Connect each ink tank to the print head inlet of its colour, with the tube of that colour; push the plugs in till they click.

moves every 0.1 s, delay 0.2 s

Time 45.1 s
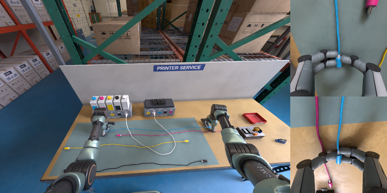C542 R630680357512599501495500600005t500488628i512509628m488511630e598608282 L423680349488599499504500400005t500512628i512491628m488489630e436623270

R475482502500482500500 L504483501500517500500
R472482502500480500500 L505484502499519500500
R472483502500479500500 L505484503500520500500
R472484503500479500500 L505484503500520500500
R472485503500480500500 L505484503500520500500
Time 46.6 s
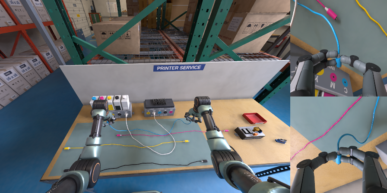C542 R591662363506599510414500550004t500488628i512509629m488511630e586618278 L431662354493599509420500440005t500512628i512491629m488489630e440622271

R474499503500480500500 L505500503500519500500
R473499503500480500500 L505500503500519500500
R473500502500480500500 L505500502500519499500
R472500502500480500500 L505500502500520499500
R473499503500480500500 L504500502500520500500
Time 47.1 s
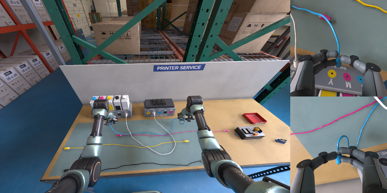C542 R578662365502599512401500516004t500488628i512508629m488511630e577619279 L434662356497599511404500471005t500512628i512491629m488489630e441621272

R478499502500484500500 L504499502501516500500
R489500501500492500500
R498500499 L501499499500502500500
hold
L500499499
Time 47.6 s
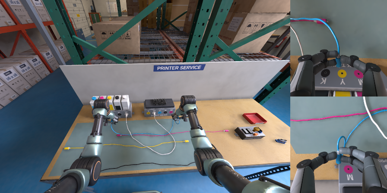C542 R568662366500599512400501491004t500488628i512508629m488511630e570620281 L436662357500599512400500496005t500512628i512491629m488489630e441621273

hold
B500501500
B500509500
B501523499
B502539498
B502551497
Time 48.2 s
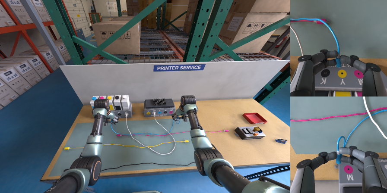C542 R567662366499599512400500491004t500488628i512508629m488511630e569620281 L436662358500599511400500496005t500512628i512491629m488489630e440621273

B502557497
B502557497
B501548498
B501534498
B501518499
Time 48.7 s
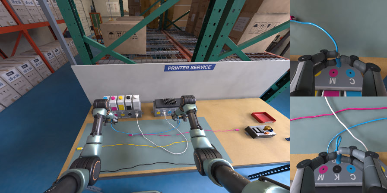C542 R568662366500599512400501491004t500488628i512508629m488511630e571620281 L436662358500599511400501496005t500512628i512491629m488489630e442621273

hold
hold
hold
hold
hold
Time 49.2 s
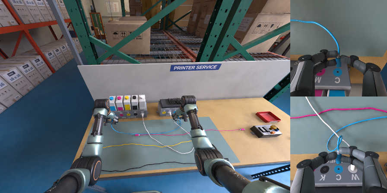C542 R568662366500599512400501491004t500488628i512508629m488511630e570620281 L437662358500599511400500496005t500512628i512491629m488489630e441621273

hold
hold
hold
hold
hold
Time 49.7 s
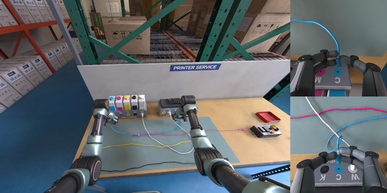C542 R568662366500599512400501491004t500488628i512508629m488511630e570620281 L436662358500599511400500496005t500512628i512491629m488489630e441621273

hold
hold
hold
hold
R500505509499499500500 L499504508500502500500
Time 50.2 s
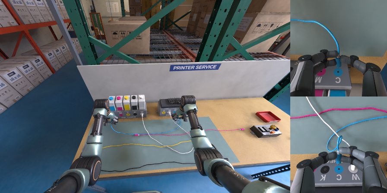C542 R568662366500599512400501491004t500488628i512508629m488511630e570620281 L436662358500599511400500496005t500512628i512491629m488489630e441621273

R499510520498497500500 L499510517499503500500
R499513526497497500500 L498514523499504500500
R499512525497497500500 L498513523499504500500
R499507518 L498507517
R499500511 L499501510
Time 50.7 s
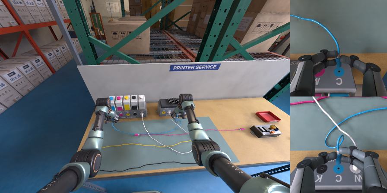C542 R568667374499600508401500488004t500488628i512509629m488511630e568615288 L436667365500600510400500500005t500512628i512491629m488489630e440617278

R499498506 L499498506
R499497507 L499497507
R499499509 L499498510
R499498512 L499499512
R499498515 L499498515
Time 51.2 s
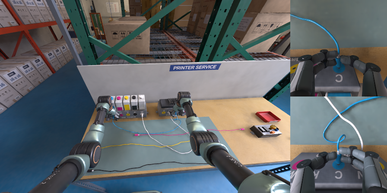C542 R567668380499600507401500487004t500488628i512509629m488511630e566608296 L435668371500600509400500501005t500512628i512491629m488489630e439612285

R498498518 L499498518
R498498522 L499498522
R498498524 L498498524
R498497521t500522483i500482489m500479487 L499497521
R498497518 L499497519
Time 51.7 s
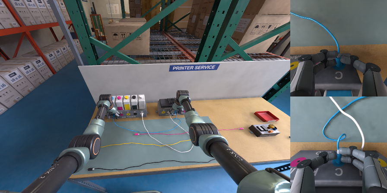C541 R567668386499600506401500487004t500488628i512509629m488511630e565601306 L435669377500600508400500501005t500512628i512491629m488489630e439606294

R499498509 L499498510t500478483i500518489m500521487
R500498498 L500498499
R500499496 L500498496
R500499497
L500498498
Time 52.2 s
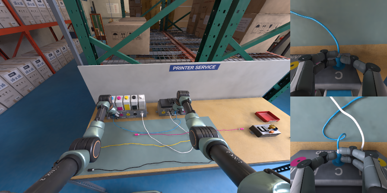C542 R567668383499600508401500487004t500488629i512508629m488511631e565604300 L435668374500599510400500501004t500512629i512491629m488489630e439608289

hold
Rm500479486 L500499499
Rt500518486i500486491m500483489 Lt500482487i500514492m500517490
Rt500507495i500497498m500494496 L500499499t500494495i500502498m500504496
Rt500496500i500507501m500504499 Lt500506500i500492501m500494500
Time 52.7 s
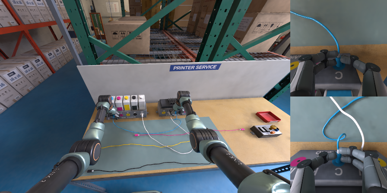C542 R567668382499600508401500487004t500488629i512508629m488511631e566606298 L435668372500600510400500501004t500512629i512491629m488489631e439610287

R500499499t500494501i500509501m500506500 Lt500509501i500489501m500491500
Rt500493501i500509501m500506500 L500499499t500509501i500489501m500491500
Ri500505501m500505500 Li500494501
R500493496t500498500m500502500 L500493496t500501500m500498500
R500487493t500501500 L500487493
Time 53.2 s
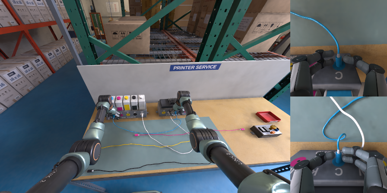C542 R567668382499600507401500487017t500482630i512517630m488516630e566606298 L435668372500600510400500501022t500520630i512481630m488481630e439610286

R502482484500502500500t500501500i500499500 L499482484500498500500i500501500m500501500
R506479475500504500500 L497479474500495500500
R511485472500510500500m500499500 L493485470500489500500
R515492475500516500500 L489493474500484500500
R516499479500519500500 L486499478500481500500
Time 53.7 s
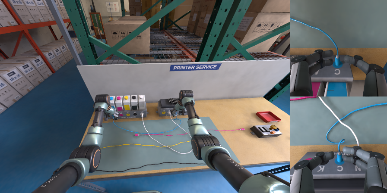C542 R569661375499600508400500491018t500482630i512517631m488518630e568611292 L434661365500599510400500496023t500520629i512481631m488481630e439614281

R517501481500520499500 L485501479500480500500
R517501481500520499500 L485501479500479500500
R518500480500520500500 L486501478500479500500
R518500479500519500500 L486500477500480500500
R518500480501519500500 L486501477500480500500
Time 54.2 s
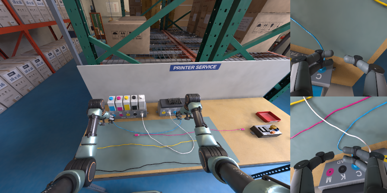C542 R578661365503600508403501526018t500482630i512517630m488517630e575618282 L427661354496599510408500462023t500520629i512481631m488481630e436621271

R517501481501519500500 L486501479500480500500
R517502481500520500500 L486502479500480500500
R516502481500520499500 L486502480500480500500
R516502481500519499500 L486503479500480500500
R517503480500520500500 L485503478500480500500
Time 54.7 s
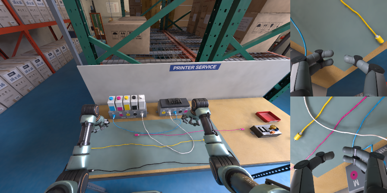C542 R587662355506600507418500557018t500482630i512517630m488517630e584621274 L420662343493599508427501432023t500520629i512481631m488481630e430626263

R519504479500520500500 L484504477500480501500
R519504479501519500500 L485504477500480500500
R519505479501520499500 L485505476500479500500
R518506480500520499500 L485506477500480500500
R517507480500519500500 L485507478500480500500
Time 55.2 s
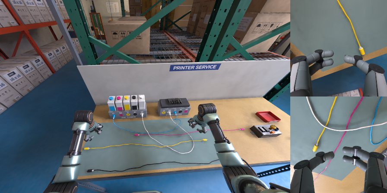C542 R596664345509599506443500582018t500482630i512517630m488517630e594621265 L412664332490599505456501410023t500520629i512481631m488481630e422628253

R517506481501519500500 L485507479500480500500
R518506480501519500500 L486506479500480500500
R518506480500520500500 L486506478500480500500
R517506481500519500500 L486506478500481500500
R511504487500513499500 L490505485500487500500
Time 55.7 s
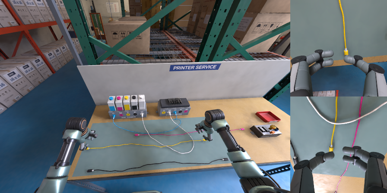C542 R606668335511599503475500597018t500482630i512517630m488517630e604618255 L405668321489599502492501400023t500520629i512481631m488481630e413627243

R505501493 L495502494500494500500
R501500499500501500500
hold
L500499499
hold
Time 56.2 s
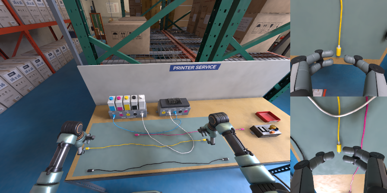C542 R610669331512599501491500600018t500482630i512517630m488517630e609616251 L401670316489599500507500400023t500520629i512481631m488481630e408626238

R499503498t500498500i500503500m500503500 L500504498
R498516499500502500500 L500517499
R498526500500503499500i500502500 L501526500
R498526501 L501526500
R499517500 L500517500500500501500
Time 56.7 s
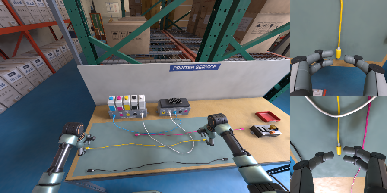C542 R609674331511599501492500600022t500480630i512519631m488519630e607617251 L401674316489599499507500400023t500520629i512481631m488481630e409626238

R499508499 L500509499
hold
L500500498i500499501
Ri500501501
Rt500506500i500496501m500495500 Lt500495500i500504501m500505500
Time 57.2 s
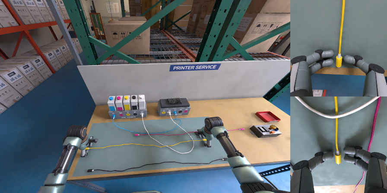C542 R609680332512599501493500600022t500480630i512519630m488519630e603620252 L402680317488599499507500400022t500520629i512481630m488481630e412628238

R500500498
Ri500496501 L500501498i500504501
Rt500503500i500496501m500495500 Lt500497500i500504501m500505500
Rt500502500i500496501m500495500 Lt500497500i500504501m500505500
Rt500500499i500496501m500498500 Lt500497500i500504501m500505500
Rt500498500i500496501m500501500 Lt500502500i500504501m500499500
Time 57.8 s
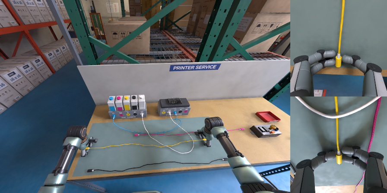C542 R609680332512599501493500600012t500486630i512514630m488515630e603620252 L402680316488599500507500400013t500516630i512486630m488486630e412628237

Ri500496501 Li500504501
Ri500496501 Lt500498499i500501500m500503499
Ri500496501 Lt500488493i500507496m500511495
Rt500503499i500499500m500498499 Lt500479486i500513491m500518490
Rt500513493i500493496m500490495 Lt500477483i500517489m500520487
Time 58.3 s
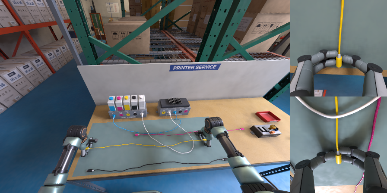C542 R609680332512599501493500600010t500484630i512509630m488514631e603620252 L402680317488599500507500400010t500516629i512491630m488487631e412628237

Rt500521485i500486490m500483490
Rt500523482i500482488m500481488
R499497499 L500497499t500479484i500517490m500520488
R497491499t500521485m500481489 L503491500
R493485502500498500500t500519487i500483490m500483490 L507485503501503499500
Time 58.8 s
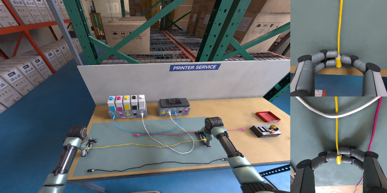C542 R609680332512599501493500600005t500488628i512508629m488512630e603620251 L402681316488599499507500400005t500512628i512491629m488489630e412628237

R485482506500491500500t500516490i500485492m500485492 L515483509502510498500
R478483511500485500500i500486492m500485492 L522483514503515497500
R474485513500482500500 L525484516503517497500
R474485514500482500500 L525485517504518497500
R474485513500482500500 L525485517504519497500
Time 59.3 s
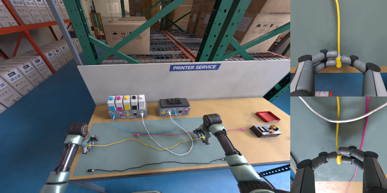C542 R603674334512599502482500598005t500488628i512508630m488512630e600621254 L407674320490599503495502400005t500512628i512491629m488489630e415628240

R473484514500481500500 L525486517503519497500
R473486514500481500500 L525487517503518497500
R473488514500482500500 L526488518504517497500
R472489514500482500500 L527489518504518496500
R472491514500482500500 L527491518504518496500
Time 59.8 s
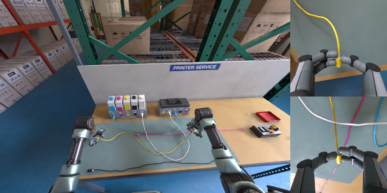C542 R590667342511599506450500587005t500488629i512508630m488512631e589625261 L421667329498599511463509407005t500512628i512491629m488489630e424630246

R473493514500482500500 L525493518504518497500
R474494514500482501500 L524494517504518497500
R475496513500481501500 L524496516504518497500
R475497512501481500500 L524497516504518497500
R475498513501482500500 L524499516503518497500
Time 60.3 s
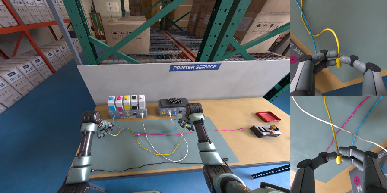C542 R575663350508599509425500566005t500488629i512508630m488512631e576626268 L435663339508598517436518425005t500512628i512491629m488489630e434630254

R474499513500482500500 L524499517504519497500
R474500514500481500500 L525500517504519496500
R474501513500482500500 L525501517504518496500
R475501513500482500500 L524502517504517497500
R474502513500481500500 L525502518504518497500
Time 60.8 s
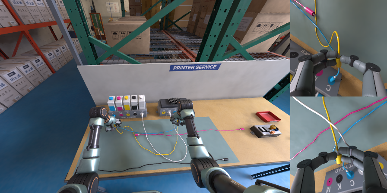C542 R562663357505599511407500537005t500488629i512508630m488512631e564625274 L448663348520596518417526451005t500512628i512491629m488489630e441627261

R474501514501482500500 L525501518504518497500
R474502514501482500500 L525501517504518497500
R474501514501482500500 L525502517504518497500
R478501511500484500500 L521502514503515497500
R488500505 L512500508502508498500
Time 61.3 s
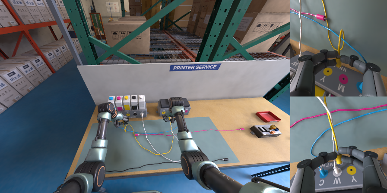C542 R549664364501599512400500505005t500488629i512508630m488512631e554621279 L461664358531594516407533482004t500512628i512491629m488489630e446623270

hold
hold
L500498498500500500500
R500499499
hold
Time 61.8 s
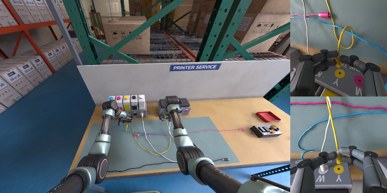C542 R543664367499599512400500491005t500488629i512508630m488512631e550619282 L467665362535592514407536496004t500512628i512491629m488489630e448620274

hold
R500505512497501500500 L498505512499503500500
R500511524495502500500 L496510523498505500500
R500509525496502500500t500517488i500484490m500484491 L496508523499504500500
R500504517t500519486i500483489m500482489 L498504515
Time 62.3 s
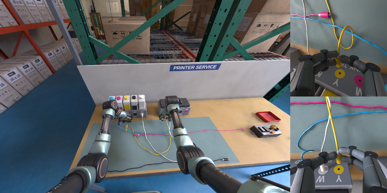C542 R543665369499599510400500492005t500488629i512508630m488512631e551618285 L467666364536593513407536497004t500512628i512491629m488489630e447618277

R499498508 L500499508
R500496506t500516489i500485491m500485491 L500497506
R499497507 L500497508
R499498512t500518487i500484490m500483490 L499499511
R499498516t500521485i500482489m500482489 L498498515
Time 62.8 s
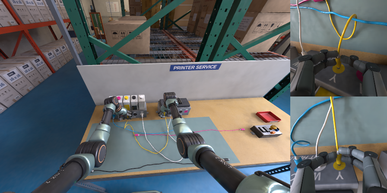C542 R543668378500600506400500493004t500488629i512508630m488512630e551609294 L466668372536593511407536500004t500512629i512491629m488489630e445610286

R499498519t500522483i500481487m500480487 L498498518
R499497522 L498498521
R498497525i500481487 L498498524
R499498522 L498498521t500478483i500518489m500521487
R499497519 L498497519
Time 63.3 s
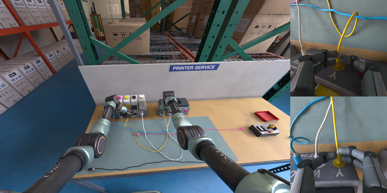C541 R542668384500600506400500493004t500488629i512507630m488512631e551602304 L465668378536593510407536500005t500512629i512491629m488489631e444604296

R500498511 L499498510
R500499500 L499498500
R501499496 L499499496
R500499497500500500500
L499498498
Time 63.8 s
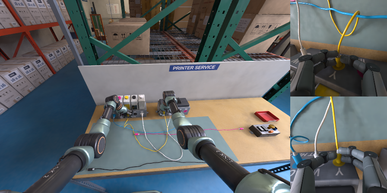C541 R542668383500600507400500494004t500488629i512507630m488512631e551604301 L465668377536593511407536500004t500512629i512491630m488489631e444606293

R500499499
hold
Rt500523482i500481487 Lt500478482m500522486
Rt500519485i500484490m500483489 Lt500481486i500515491m500518489
R500499499t500508494i500496496m500493495 L500499499t500493495i500503497m500506495
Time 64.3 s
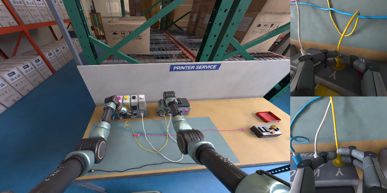C542 R542668380499600506400500494004t500488629i512507630m488512631e551606297 L465668374536593511407536500004t500511629i512491630m488489631e445608288

Rt500497500i500507500m500503499 Lt500506501i500492500m500495499
Rt500494501i500510501m500505500 Lt500509502i500490501m500492500
Rt500493501i500510501m500505500 Lt500510502i500489501m500492500
Rt500494501i500506501m500504500 Lt500507500i500494501
R500495497t500497500i500502500m500502500 L500494497t500502499m500498500
